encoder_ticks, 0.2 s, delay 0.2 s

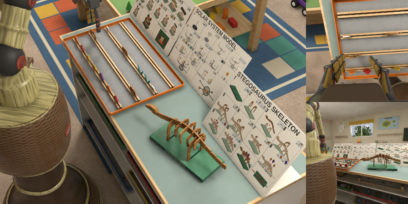R joints -78 42 9 90 -1 39 42, 166 630 114, 0 -1 -100, 59 -81 1, 83. Torso joints 246. Camera 744 -1068 1466, -11 67 -74, 99 16 -1
1161,2527,2149,3076,2041,2491,2529,83,246

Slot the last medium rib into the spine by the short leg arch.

1145,2565,2153,3044,2045,2477,2570,82,246
